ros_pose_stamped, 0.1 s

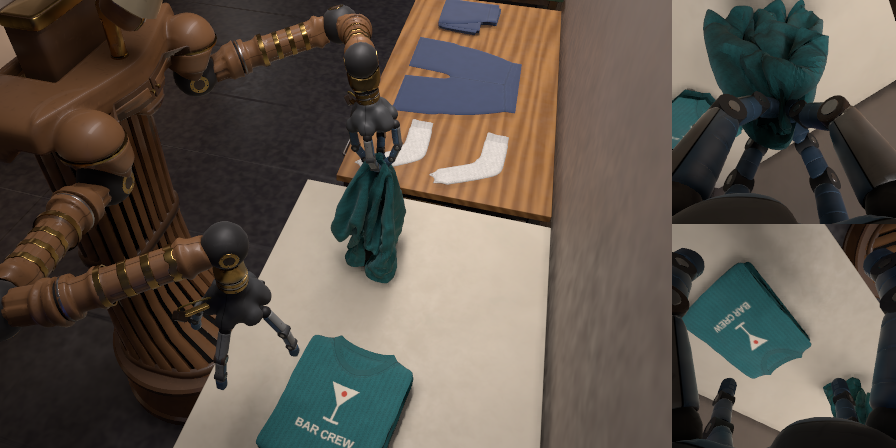R 523 -486 1118, 0 0 -100, 2 100 0, 195, tips 0 -110 179, 109 0 179, 0 109 179, -109 0 179. L 677 82 1171, 22 -6 -97, 0 100 -6, 13, tips 0 11 178, 15 -2 178, 2 -21 178, -16 -1 178. Base. Camera 888 -1068 2131, -19 67 -72, 96 28 0
right_pose: {position: {x: 0.5227, y: -0.4861, z: 1.1183}, orientation: {x: -0.008, y: -1.000, z: -0.001, w: 0.000}}
right_gripper: {position: 0.1954}
right_thumb: {thumb_x: 0.0000, thumb_y: -0.1096, thumb_z: 0.1789}
right_index: {index_x: 0.1094, index_y: 0.0000, index_z: 0.1790}
right_middle: {middle_x: 0.0000, middle_y: 0.1094, middle_z: 0.1790}
right_ring: {ring_x: -0.1094, ring_y: 0.0000, ring_z: 0.1790}
left_pose: {position: {x: 0.6767, y: 0.0821, z: 1.1714}, orientation: {x: -0.002, y: 0.993, z: -0.029, w: 0.113}}
left_gripper: {position: 0.0128}
left_thumb: {thumb_x: 0.0000, thumb_y: 0.0115, thumb_z: 0.1781}
left_index: {index_x: 0.0153, index_y: -0.0017, index_z: 0.1780}
left_middle: {middle_x: 0.0016, middle_y: -0.0209, middle_z: 0.1776}
left_ring: {ring_x: -0.0160, ring_y: -0.0006, ring_z: 0.1783}
base: {forward: 0.0000, left: 0.0000, turn_left: 0.000}

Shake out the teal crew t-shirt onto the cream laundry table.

right_pose: {position: {x: 0.5229, y: -0.4864, z: 1.1183}, orientation: {x: -0.008, y: -1.000, z: -0.001, w: 0.000}}
left_pose: {position: {x: 0.6778, y: 0.0732, z: 1.2151}, orientation: {x: -0.003, y: 0.987, z: -0.043, w: 0.155}}
left_gripper: {position: 0.0000}
left_thumb: {thumb_x: 0.0000, thumb_y: -0.0132, thumb_z: 0.1613}
left_index: {index_x: -0.0205, index_y: 0.0003, index_z: 0.1517}
left_middle: {middle_x: -0.0003, middle_y: 0.0129, middle_z: 0.1547}
left_ring: {ring_x: 0.0199, ring_y: -0.0002, ring_z: 0.1517}
base: {forward: -0.0001, left: 0.0001, turn_left: 0.000}
